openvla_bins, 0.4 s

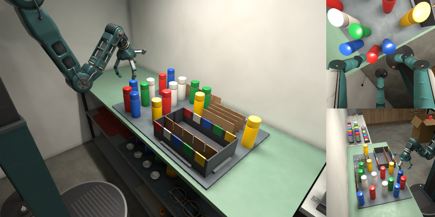R -186 -186 1004, 2 83 56, -38 52 -76, 76, tips 0 -46 152, 40 23 152, -40 23 152. Base. Camera 632, 0 -85 -52

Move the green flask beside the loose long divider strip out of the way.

128 128 128 128 128 128 131 128 128 128 128 128 128 128 128 128 136 128 125
